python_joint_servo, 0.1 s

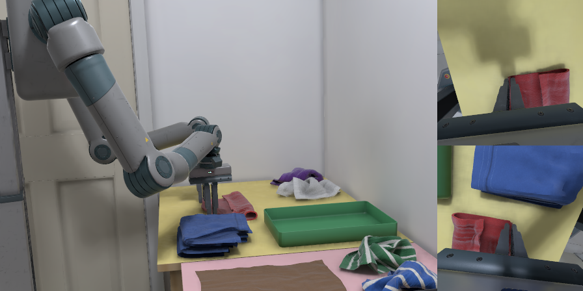R joints 21 13 -46 97 24 -101 -32, 480 -75 775, 1 0 -100, -98 18 -1, 6. L joints 15 6 -23 94 11 -105 -76, 519 141 775, 0 0 -100, 98 -18 0, 5. Torso joints 867. Base. Camera 7 -1509 1267, 33 93 -17, 94 -34 -5
right.servo_j([0.363, 0.234, -0.807, 1.698, 0.424, -1.768, -0.552])
right.gripper.move(0.006)
left.servo_j([0.264, 0.103, -0.401, 1.636, 0.199, -1.836, -1.333])
left.gripper.move(0.005)
torso.move(0.867)
base.move(0.000, 0.000, 0.000)

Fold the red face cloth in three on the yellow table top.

right.servo_j([0.379, 0.227, -0.795, 1.689, 0.444, -1.795, -0.551])
left.servo_j([0.285, 0.096, -0.402, 1.624, 0.203, -1.865, -1.332])
left.gripper.move(0.000)
